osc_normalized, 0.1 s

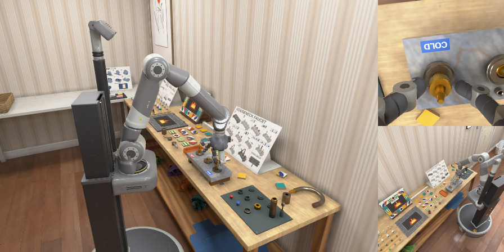R 491 58 105, -1 5 -100, -12 99 5, 38, tips 0 -32 176, 30 125 157, 0 29 178, -30 125 157. Base. Camera 159 -1099 822, 14 91 -39, 99 -16 -1

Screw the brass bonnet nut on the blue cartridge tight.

[0.000, 0.000, 0.000, 0.000, -0.001, 0.139, 0.50, 0.000, 0.000, 0.000, 0.000, 0.000, 0.000, 0.000, 0.000, 0.000, 0.000, 0.000, 0.000, 0.000, 0.000, 0.000]
